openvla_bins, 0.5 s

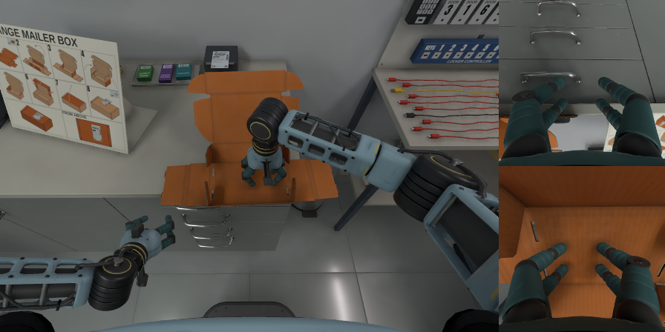R 37 29 670, 0 55 83, -100 4 -3, 41, tips 19 -29 131, 19 28 131, -19 29 131, -19 -29 131. L -245 157 641, -3 -20 98, -100 1 -3, 44, tips 18 31 131, 19 -30 131, -19 -30 131, -19 30 131. Base. Head 0 56. Camera 1487, 0 -55 -83

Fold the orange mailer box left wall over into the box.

128 128 128 128 128 128 105 128 128 128 128 128 128 128 127 128 128 129 128 127 88 114 129 155 134 103 128 128 128 128 128 128 128 128 128 128 128 128 128 128 128 128 128
